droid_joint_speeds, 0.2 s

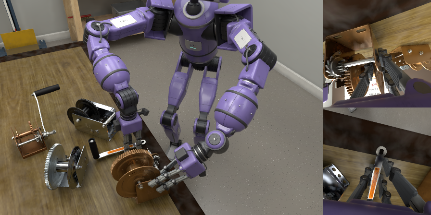R joints 124 57 -100 84 -80 68 -82, 674 -109 21, 0 0 -100, 71 70 0, 21. L joints 130 53 -131 63 -143 -28 -107, 861 74 89, 50 -68 -53, 80 60 -1, 19. Torso joints 296. Camera 1415 275 907, -73 -25 -64, -32 95 1

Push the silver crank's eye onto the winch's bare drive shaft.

[0.02, 0.01, 0.01, 0.00, 0.02, 0.03, -0.01, 1.00, 0.00, 0.00, 0.00, 0.00, 0.00, 0.00, 0.00, 1.00, 0.000]
